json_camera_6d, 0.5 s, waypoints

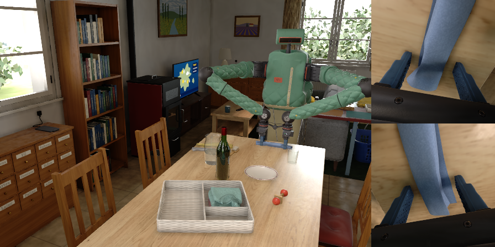R 554 136 2238, 0 96 29, -38 27 -88, 66. L 701 157 2175, 0 95 30, 38 -28 88, 66. Base. Camera 811, 0 -95 -30
{"right": {"position": [0.554, 0.136, 2.238], "rotation": [0.926, 0.109, -0.363, -0.379, 0.274, -0.884], "gripper": 0.066}, "left": {"position": [0.701, 0.157, 2.175], "rotation": [-0.925, -0.114, 0.362, 0.380, -0.276, 0.883], "gripper": 0.066}, "base": [0.000, 0.000, 0.000]}

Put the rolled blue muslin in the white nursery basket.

{"right": {"position": [0.554, 0.138, 2.238], "rotation": [0.926, 0.108, -0.362, -0.378, 0.274, -0.884], "gripper": 0.060}, "left": {"position": [0.701, 0.159, 2.175], "rotation": [-0.925, -0.114, 0.362, 0.380, -0.276, 0.883], "gripper": 0.060}, "base": [0.000, 0.000, 0.000]}
